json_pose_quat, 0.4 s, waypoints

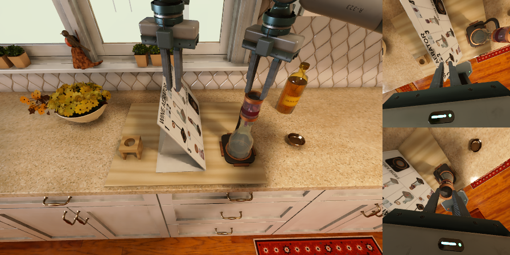R 600 -163 314, -1 0 -100, -64 -77 0, 40. L 580 80 338, 0 0 -100, -18 -98 0, 16. Base. Camera 137 4 626, 69 4 -72, 6 -100 0
{"right": {"position": [0.600, -0.163, 0.314], "rotation": [0.000, -0.940, 0.341, 0.004], "gripper": 0.040}, "left": {"position": [0.580, 0.080, 0.338], "rotation": [0.000, -0.996, 0.088, 0.001], "gripper": 0.016}, "base": [0.000, 0.000, 0.000]}

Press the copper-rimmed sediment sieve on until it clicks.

{"right": {"position": [0.599, -0.163, 0.301], "rotation": [0.001, -0.940, 0.341, 0.003]}}
